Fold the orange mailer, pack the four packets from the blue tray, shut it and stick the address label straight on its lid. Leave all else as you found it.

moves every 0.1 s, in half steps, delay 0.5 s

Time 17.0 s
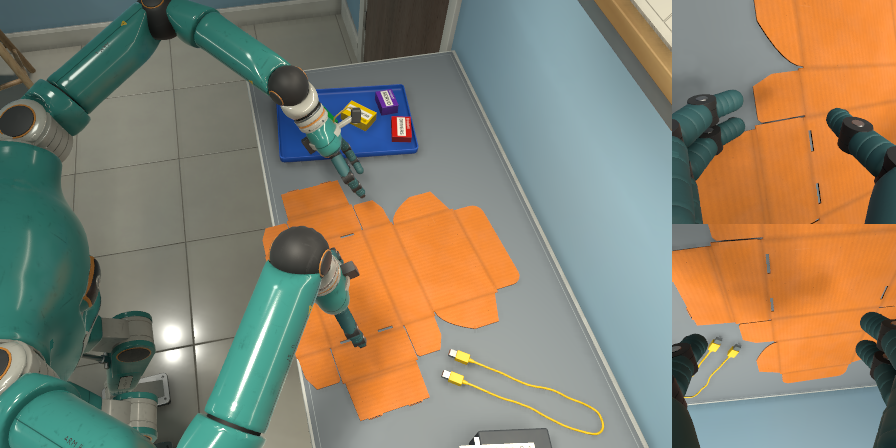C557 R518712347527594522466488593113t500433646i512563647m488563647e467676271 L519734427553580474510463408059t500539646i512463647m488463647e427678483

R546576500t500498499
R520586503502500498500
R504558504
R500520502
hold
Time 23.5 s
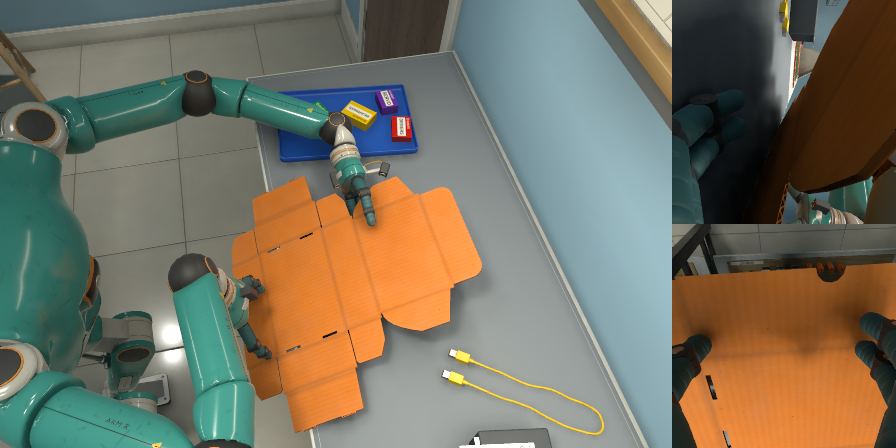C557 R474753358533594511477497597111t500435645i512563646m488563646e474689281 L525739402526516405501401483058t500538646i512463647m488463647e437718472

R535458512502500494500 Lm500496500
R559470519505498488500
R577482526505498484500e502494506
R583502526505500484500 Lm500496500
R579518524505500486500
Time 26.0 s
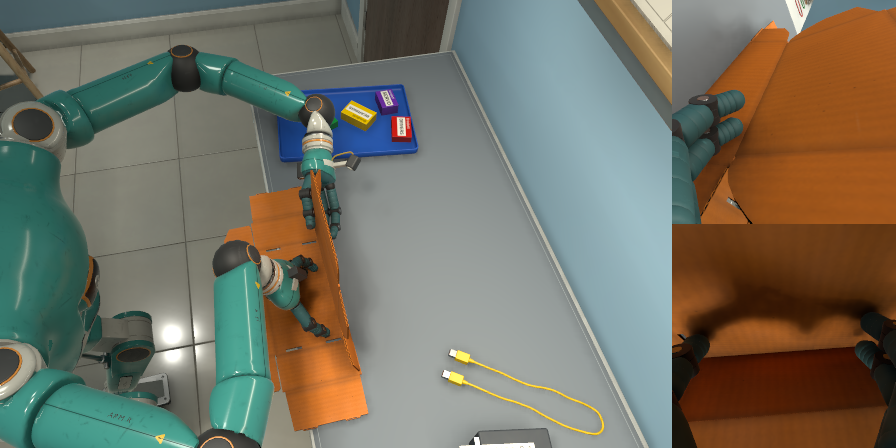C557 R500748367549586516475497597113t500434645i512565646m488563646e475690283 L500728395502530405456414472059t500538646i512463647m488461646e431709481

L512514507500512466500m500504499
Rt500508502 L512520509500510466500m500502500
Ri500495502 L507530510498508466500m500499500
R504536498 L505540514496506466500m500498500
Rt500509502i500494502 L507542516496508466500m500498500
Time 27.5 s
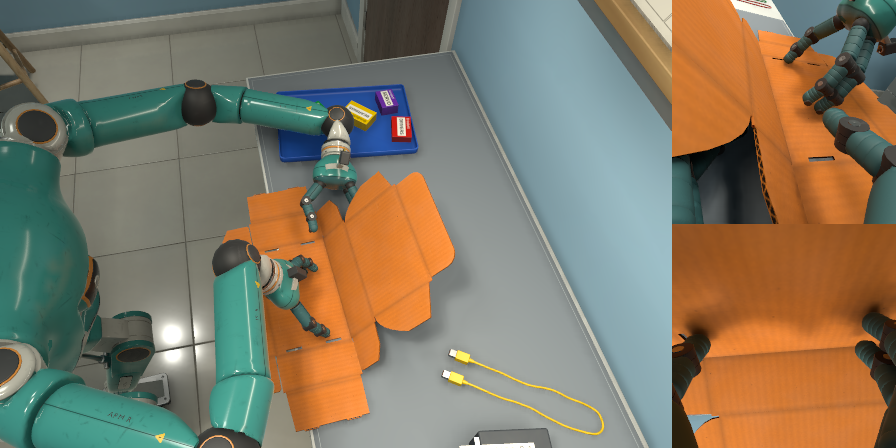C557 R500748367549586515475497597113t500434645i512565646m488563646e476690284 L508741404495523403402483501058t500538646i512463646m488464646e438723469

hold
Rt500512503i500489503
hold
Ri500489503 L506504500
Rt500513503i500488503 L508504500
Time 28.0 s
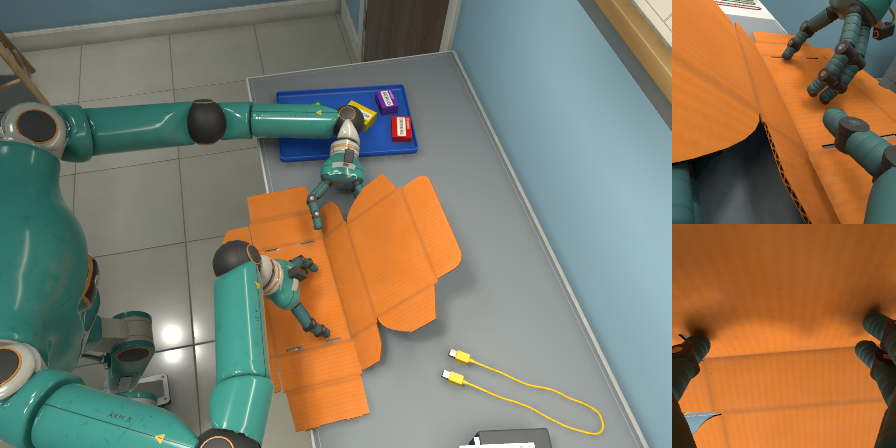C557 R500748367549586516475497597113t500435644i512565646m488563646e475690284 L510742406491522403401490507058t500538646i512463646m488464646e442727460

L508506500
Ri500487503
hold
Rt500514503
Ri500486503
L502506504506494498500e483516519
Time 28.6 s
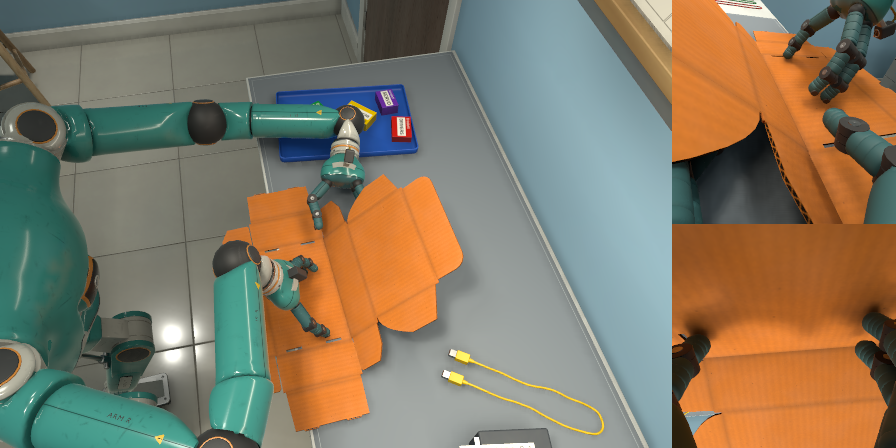C557 R500748367549586516475497597113t500435645i512565646m488563646e475690283 L511742406491522403401489507058t500538646i512463646m488464646e442727460

Ri500485503 L495512512516482495500
L489516517522476495500
Rt500515504 L487516517522474495500
Ri500484503 L487518515522474493500
L487518517522474493500
Rt500516503 L483514521524480497500
Ri500484503 L473510527528490503500
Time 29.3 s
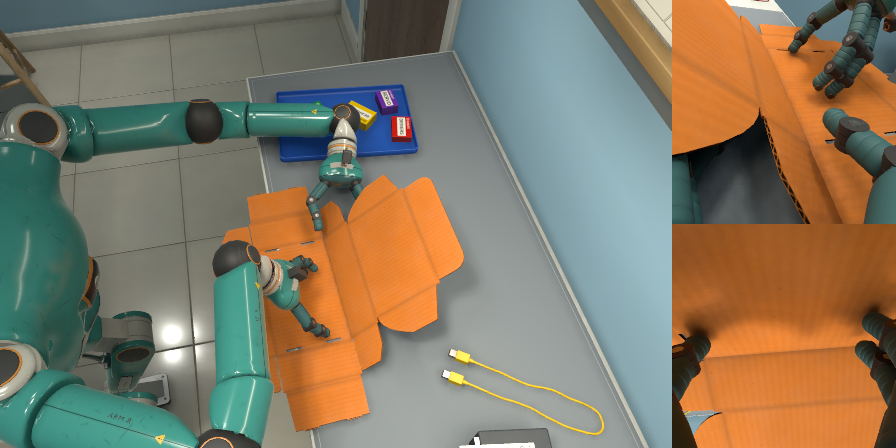C557 R500748367549586516475497597113t500435645i512565646m488563646e475690283 L510744407500530405400492498058t500538646i512463646m488464646e435731469

L465498522524498505500
Ri500483502 L461484512
Rt500517502 L462470496
Ri500483503 L465466484i500502500
Ri500483503 L471468473
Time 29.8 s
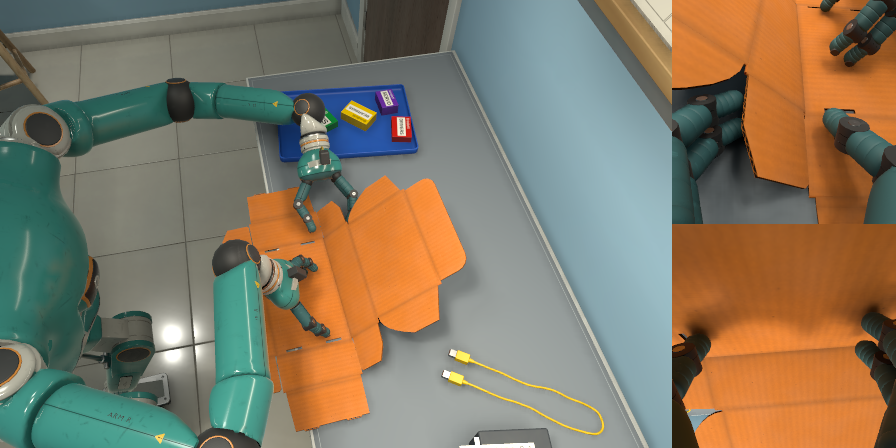C557 R500748367549586515475497597112t500435646i512565646m488563646e476690284 L505747412521551416403500476058t500538646i512463646m488463646e422728484

Ri500482503 L478472463
Rt500517502 L490480453i500504500
Rt500518502 L505488448
L517496447
Ri500481503 L525504449
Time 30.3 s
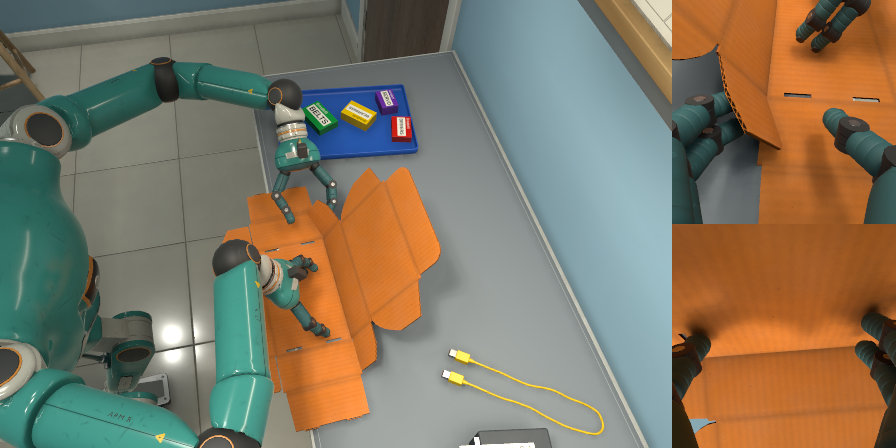C557 R500748367549586515475497597112t500435645i512564646m488563646e476690284 L494741413520558421403500475059t500538646i512461646m488463646e416723490

L507498478502500500500i500501501
L475480521
Rt500518503i500480504 L456474532510498497500
L453490514522496491500i500499500
L458500494531496490500i500498499
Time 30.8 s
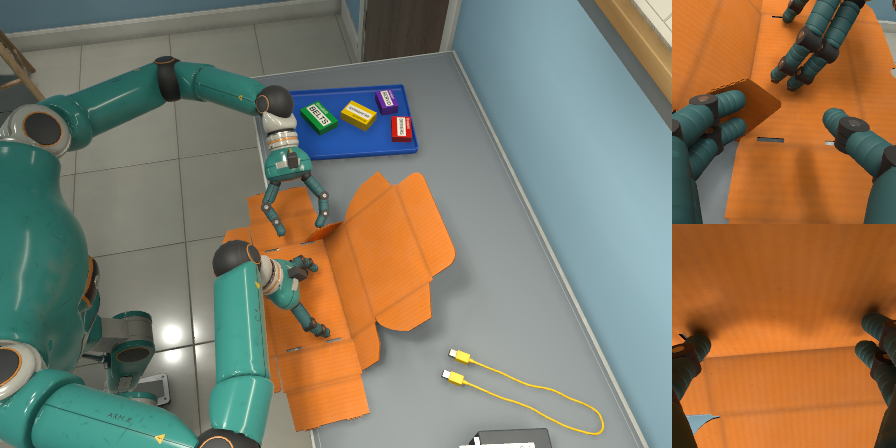C557 R500748367549586515475497597112t500435645i512564646m488563646e476690284 L493737399520557421403500476058t500538646i512464646m488463646e423723485

Ri500480503 L458502490533498490500
R504536498499500514500 L458502492533498490500
R508536498495498526500 L458502492533496490500
R510534499490498536500e505502516 L461504488533494490500
R510534499490498538500e507504522 L465508482530494492500
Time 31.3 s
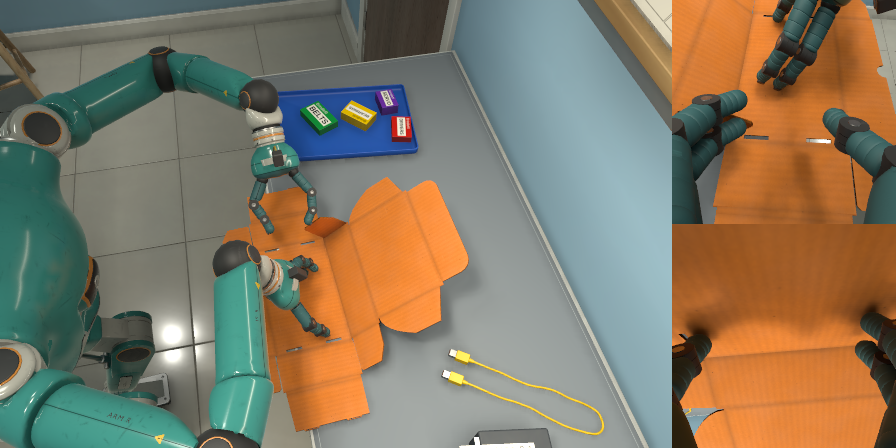C557 R500748367549586516475496597111t500435645i512564647m488563646e475690283 L484733401525565429404508474058t500538646i512465647m488463646e417715491

R510534499490498536500e507510520 L469514474530492494500
R510534499490498536500e509514526 L474518467532490496500
R510534499490498536500 L478520461532488496500
R510532499490498536500 L478524461530488496500
R508532498493498526500i500481502 L478522461530488494500
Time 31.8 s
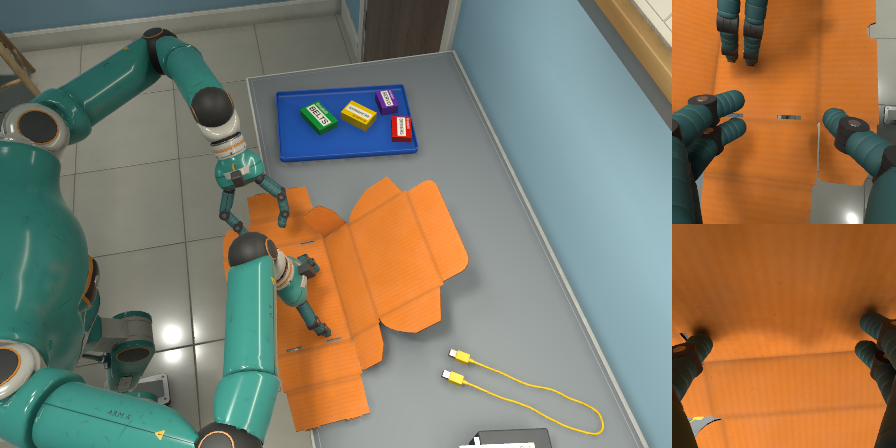C557 R501748367533594510476498597110t500436646i512563647m488563646e476688287 L472734399535581453407527475058t500538646i512463646m488463646e421706490

Rt500514502 L476522461532488494500e571472399
R502530496502498502500i500483502 L476522459532488496500e564454389
L476522459532488496500e556452387
Rt500513502i500486502 L486536469522490495500e536462414
Rt500512502i500487502 L499554484510496499500e514476455
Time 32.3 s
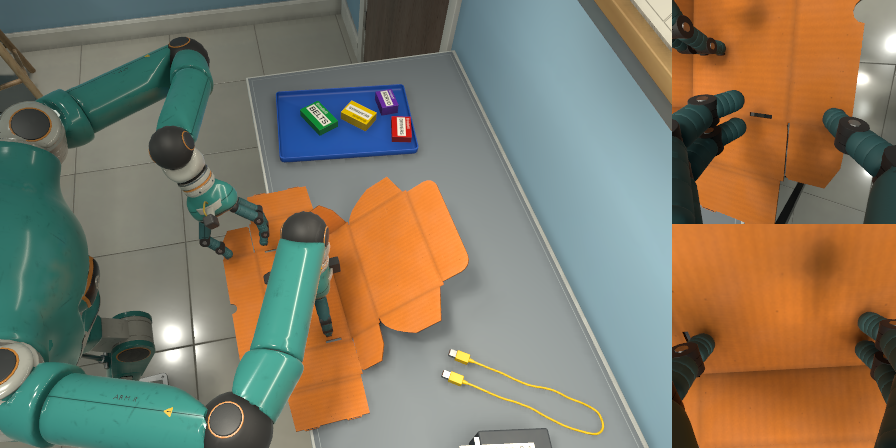C557 R503748367502600500477500597107t500438646i512561647m488563646e479689296 L465739390544588482411539476058t500538646i512463646m488463646e440702471

Rt500511502i500488502 L522546501e500488498
Rt500510502i500489502 L546520510e493494524
Rt500510502i500490502 L545490512498502500500e489488527
Rt500509502i500491502 L528466507494504500500e487480527
Rt500508502i500492502 L518456505492504498500e487476529
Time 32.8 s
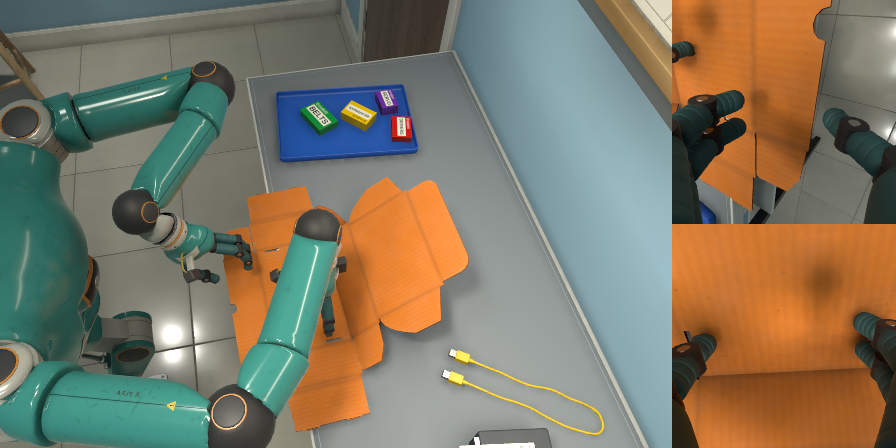C557 R503748366501600500476500597105t500439646i512559647m488563646e479689296 L459746382550586509416551478058t500538646i512463646m488463646e452692447

Re500510496 L520454505492504498500t500496499e487476529
Rt500507501i500493501 L530452507490504498500t500494499e482476533
Rt500506501i500494501 L538456510490506498500t500492499
Ri500495501 L543468512492506498500t500492499
Rt500505501i500496501 L551474515492504498500t500491499e484506533
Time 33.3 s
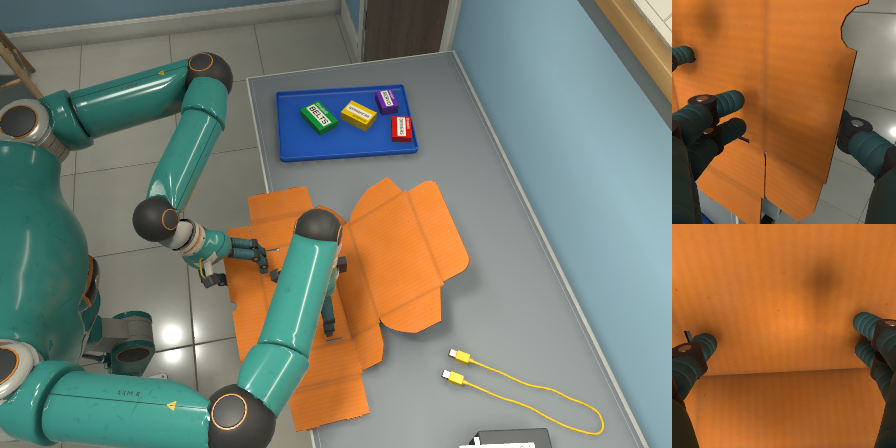C557 R503748367501600500477500597105t500439646i512559647m488563646e479690296 L467746383550586506416550479062t500542646i512463646m488463646e450688453

Ri500497501 L555488515494502500500t500490499e489516525
Rt500504501i500498501 L557500515t500490499e495518514
Rt500503501i500499501 L557512515t500490499e498518510
Ri500500501 L553522515e498518510
Rt500501501i500500501 L516512505t500491499
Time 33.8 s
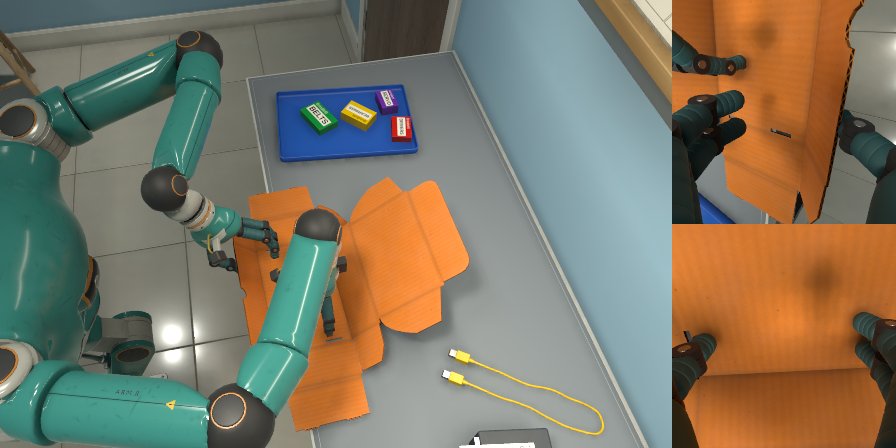C557 R503748367501600500477500597105t500439646i512559647m488563646e478688296 L474735385552585497416550479062t500542645i512463646m488463646e445684462

Ri500501500 L456494490
Rt500500501i500502500 L423500486496500502500t500494500
Rt500499500i500503500 L418526494490500507500t500499501
Ri500504500 L439536509479502511500t500502501
Rt500498500i500505500 L473524523471506513500t500506501
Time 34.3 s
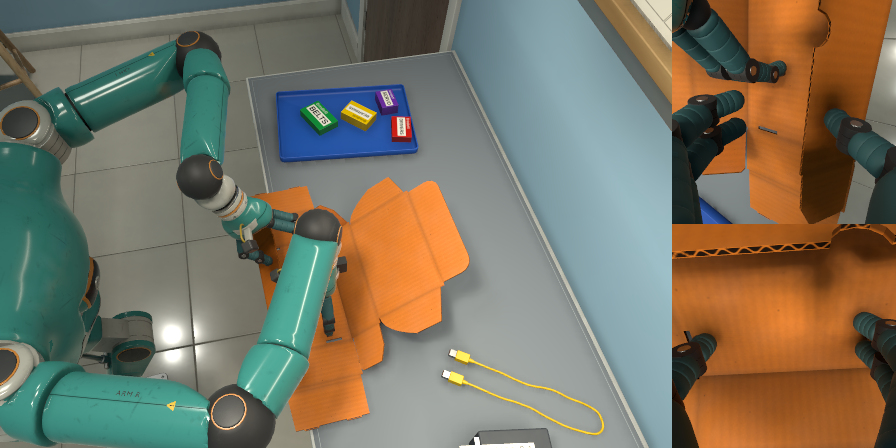C557 R503748367501600500477500597105t500439646i512559647m488563646e478688296 L487737389551586495416549479058t500538645i512463646m488463646e444688464

Rt500497500i500506500 L494512532465508512500t500506500
Rt500496500i500507500 L500510532463510512500t500505500
Ri500508499 L502512532465510510500
Rt500495499 L502512532465508510500
Ri500505498 L502510530463508510500e419508556
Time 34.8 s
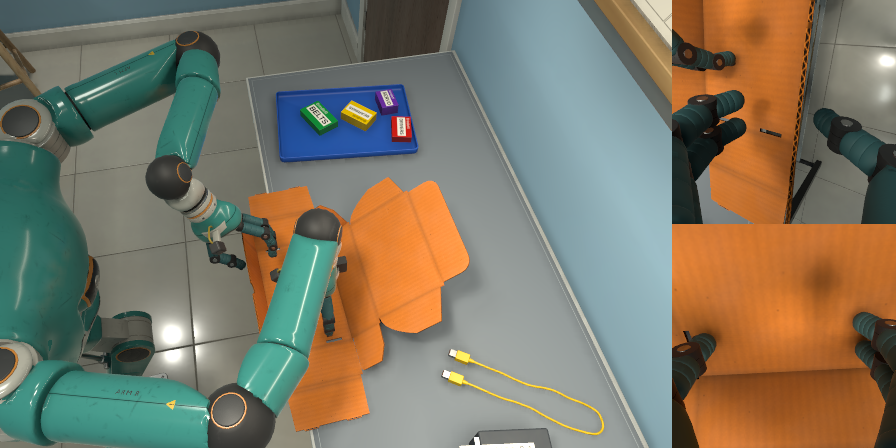C557 R503748367501600500477500597105t500439646i512559647m488563646e478688296 L469740388547587485413542474052t500532645i512463646m488463646e439692473

Rt500495499 L500510530463510510500
L500512532465510510500
L502514530465508510500
Rt500496500i500500501 L502512530465508510500
Ri500497501m500500501 L502512530465510510500
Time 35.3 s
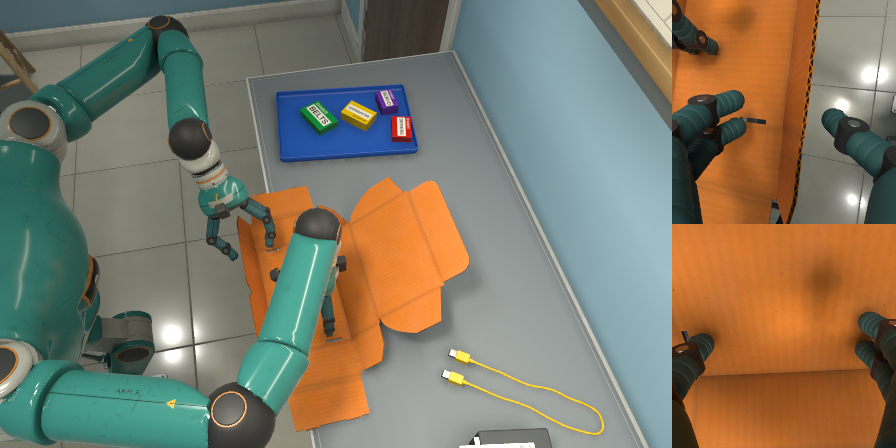C557 R503748367501600500476500597110t500437646i512564647m488563646e479688297 L468743396535581453407523471058t500538645i512463646m488463646e417698493

L503510520474506507500
Ri500496501 L502506508488502503500
Ri500496501
Ri500496500
Rt500497500
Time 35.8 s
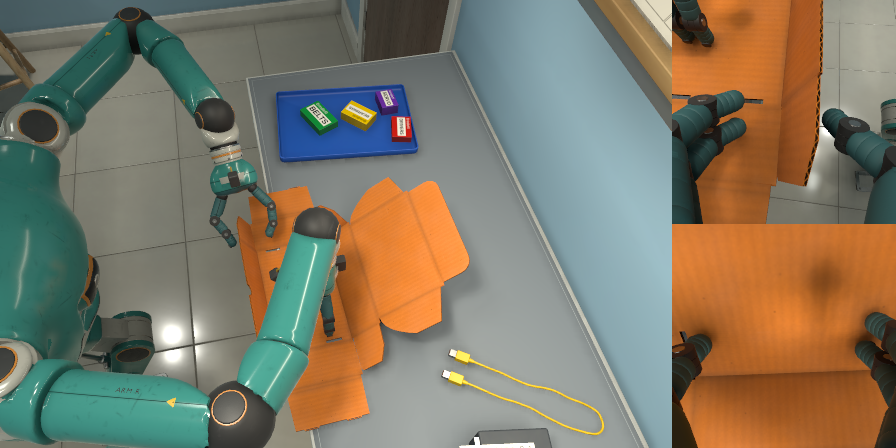C557 R503749367501600499476501597112t500436645i512567646m488563646e479688297 L467745403524566429404506473058t500538645i512463646m488463646e404701500

Ri500496500m500501500
hold
L502500498
Ri500498501
hold
Rt500497500 L502502498
hold
Rm500501500 L508500502
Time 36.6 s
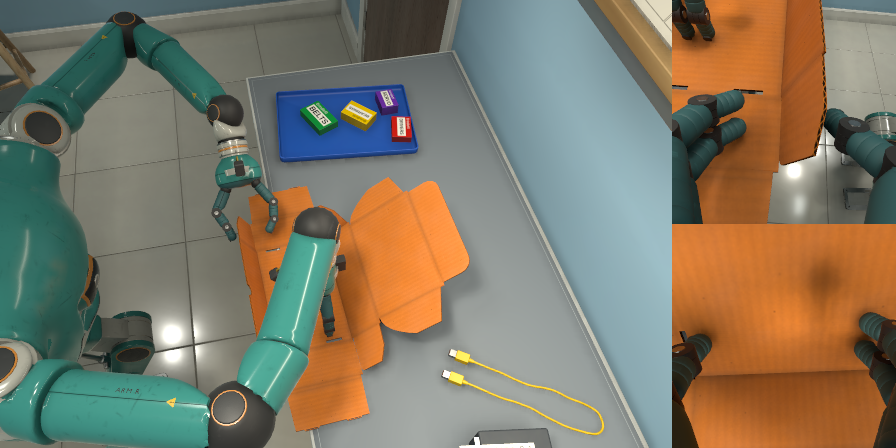C557 R503749367501600500476501597110t500435646i512563646m488563647e479688297 L467745405520558421403500475058t500538645i512463646m488463646e400704501

L525490515500502500500
L543482522
Rt500497499 L553482517
L558484507
Ri500499501 L558484493e543506482
L553486475t500498500e551502477
Rt500498500 L540490458
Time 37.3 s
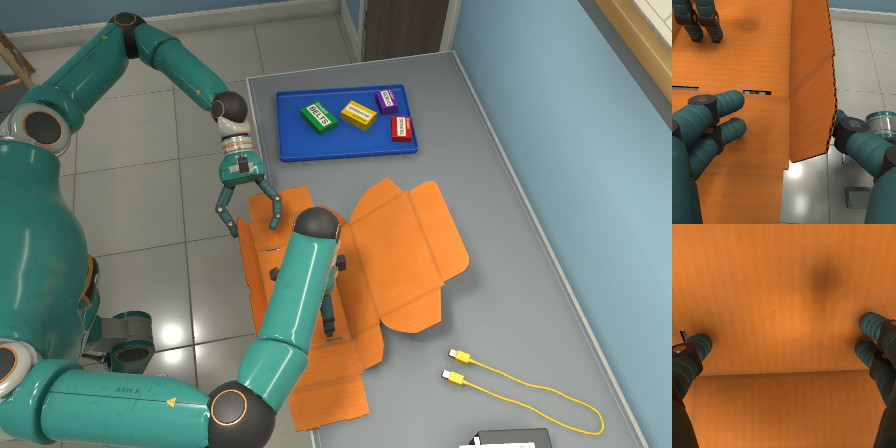C557 R503749367501600499476501597110t500436646i512563646m488563647e479688297 L471743408520558421403500476058t500538645i512463646m488463646e402705500

L527494447t500497500
L513500441
Ri500499501 L500502454
Rm500499500 L494494510498498500500
L487488563494496500500m500499500
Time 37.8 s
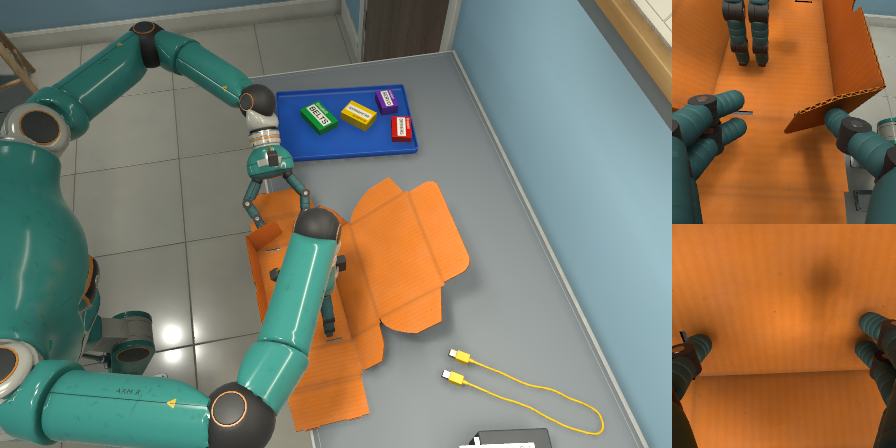C557 R503749367501600500476500597111t500436645i512563646m488563647e479689297 L484739404519558421403500476059t500539645i512463646m488464646e414707495

L464496580488486495500m500499501
L440508573484478493500t500501500e379474552
L435514565484478493500e378462542
L441514559484480493500e391456527
L456512544488484495500t500501500e417462514
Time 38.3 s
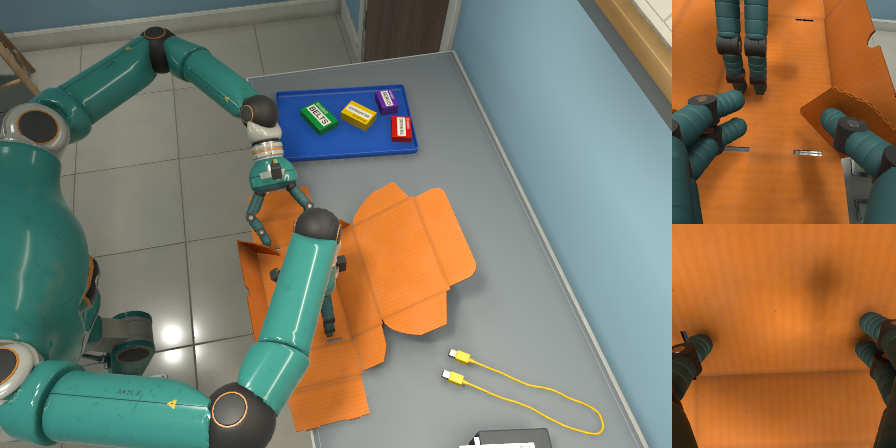C557 R503749367501600500476500597110t500436645i512563647m488563647e479689297 L484737402521556420403500475056t500537645i512463646m488464646e414707495

L475508527492490498500e452476506
L485506517494494498500
L487506515496494498500
L485506513496494500500
L487504513496496498500e470504502
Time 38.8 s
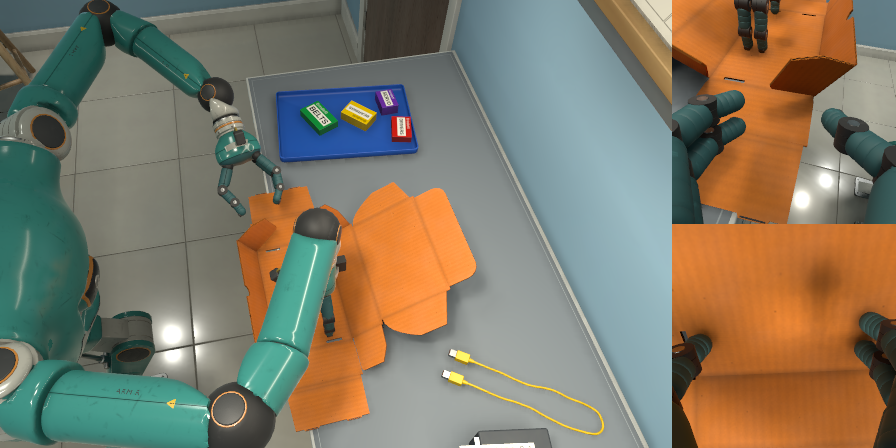C557 R503749367501600500476500597110t500436645i512563647m488563647e479689297 L469739418539544419410501457057t500537645i512463646m488463647e388699504

L487506515496494498500e464524502
L485506517496494500500e460524502
L483506519494494500500e460522500
Rt500498501e500508492 L479510523492490498500e446534499
L474518531492486496500e432548497
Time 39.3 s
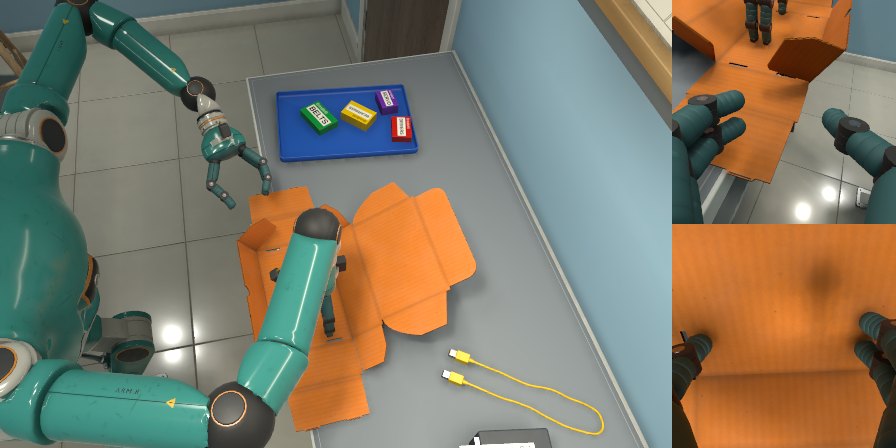C557 R503749367501600500476500597110t500436645i512563647m488563647e478688297 L464740423545539420413502451058t500538645i512463646m488463647e376694505

Re500520492 L470522533492486496500e426556492
L481540523492484496500e437570487
Ri500499500 L494568510492482496500e457590482
L504574494494486496500e477588481
Rt500498499 L507570480496492498500e493580480
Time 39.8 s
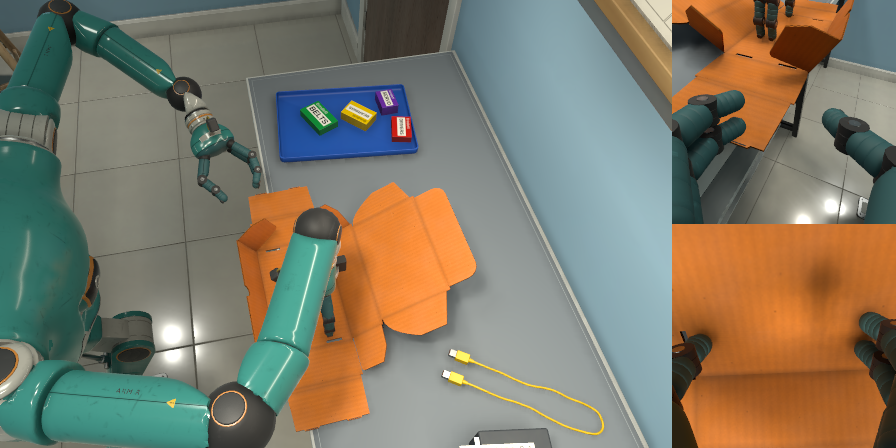C557 R503748367501600500476501597110t500436646i512563647m488563647e479688297 L458742429553533422417500444058t500538645i512463646m488463647e362703505

L512546463e515556487
L517516443e540520502
L514482451504502502500e547476516
L507452478506504506500e535442522
L504438492508506508500
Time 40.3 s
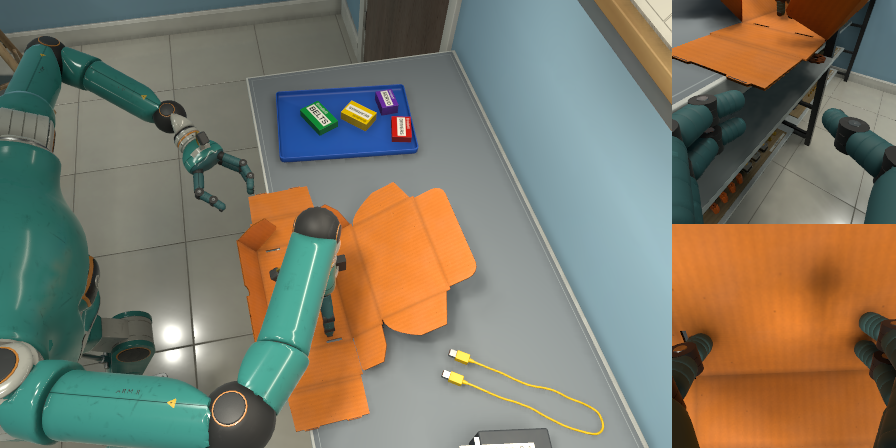C557 R503748367501600499476501597110t500436646i512563646m488563647e479689297 L455757430564526427425500434058t500538645i512463646m488463647e351725500

L508436492510508508500
L517436487512510509500
L521436483513512511500
L523448479511512511500i500500501
Ri500499501 L525464479512508509500e546462498
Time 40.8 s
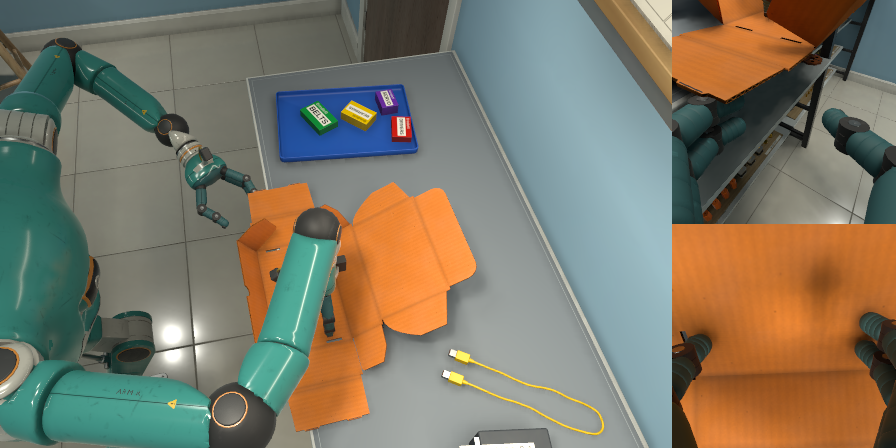C557 R503749367501600500476500597110t500436645i512563646m488563647e479689297 L458751421561530427423500436058t500538645i512463646m488463647e361717504

L527474479512504507500e544488498
L527474479512504509500e546510498
Rt500498501 L532470470513506511500i500499500e564544495
L540466458519510513500e601562485
L545468450523514513500e624554472
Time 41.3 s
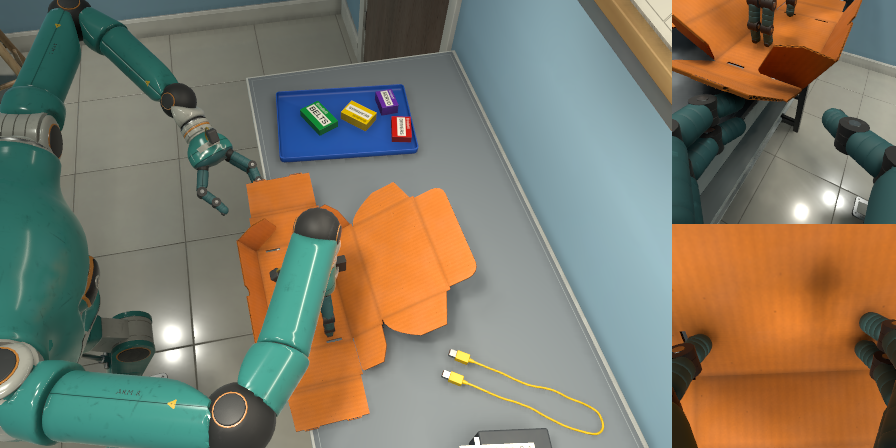C557 R503749367501600500476500597110t500436645i512563646m488563647e479689297 L462737417551544426418500443058t500538645i512463647m488463647e375696505

L543472444523516513500
L541486442519520511500
L541500444518526509500
L543516448516528507500
L545530448514528505500
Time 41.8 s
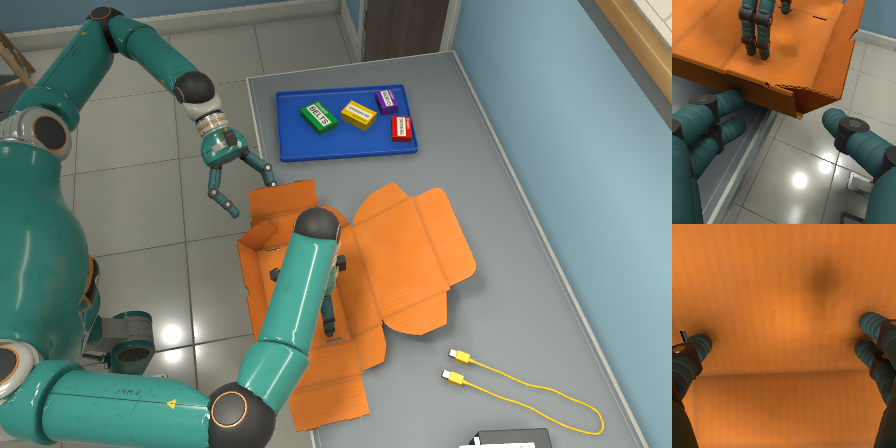C557 R503748367501600500476501597110t500436646i512563647m488563647e479689297 L471729408541560431414500449058t500538645i512463647m488463647e397706502

Rt500498499 L542540454512524503500
L538546464510518503500
L524516495512508505500m500496500
L510472533516500507500t500496500m500492502
Rt500499500 L503444562518496505500t500494500i500497501m500491502
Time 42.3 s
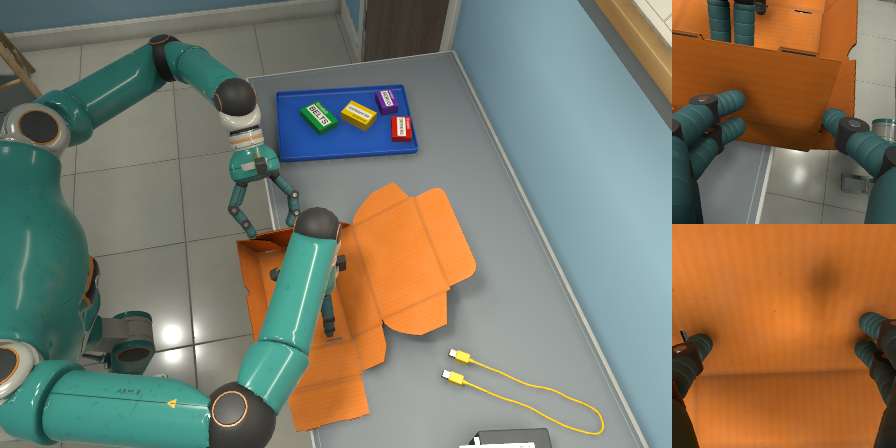C557 R503748367501600499476501597110t500436646i512563647m488563647e479689297 L481730394520574435404500471058t500539645i512464646m488463647e425711486

L492432578516498505500t500498500m500498501
L492428574520500507500i500498500
L495418560524500507500
L498438536518500505500
L501474514i500501500
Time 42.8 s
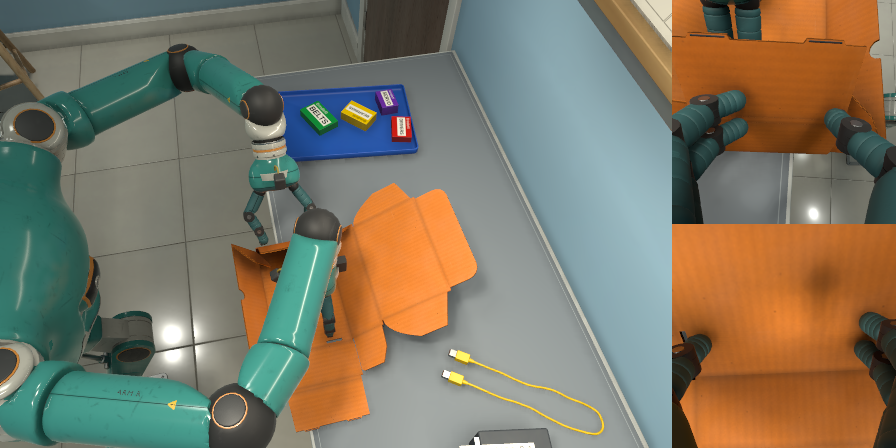C557 R503749367501600500476500597110t500436645i512563647m488563647e479689296 L485727398514582445403501477058t500538646i512463647m488463647e431706482

Rt500499501
hold
hold
hold
L504502500
